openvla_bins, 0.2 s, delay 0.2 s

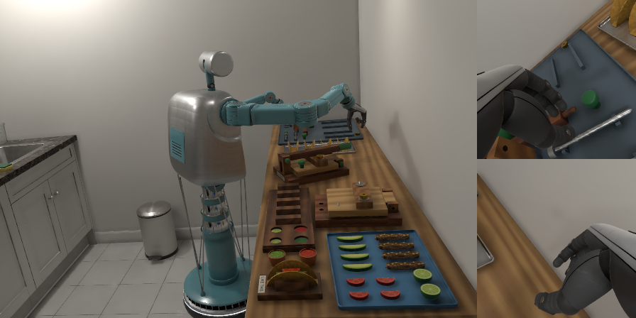R 567 -156 2055, 6 89 46, 96 -18 22, 29, tips 15 17 124, 15 77 125, 6 43 74. L 334 -210 2568, 25 92 30, -97 24 5, 24, tips 16 -27 125, 24 -66 126, 6 -67 125. Base. Camera 734, -11 -94 -31

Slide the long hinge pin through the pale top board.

128 128 128 128 128 128 75 128 128 128 128 128 128 128 128 128 130 137 132 128 130 128 58 128 131 129 128 125 129 128 127 129 128 128 128
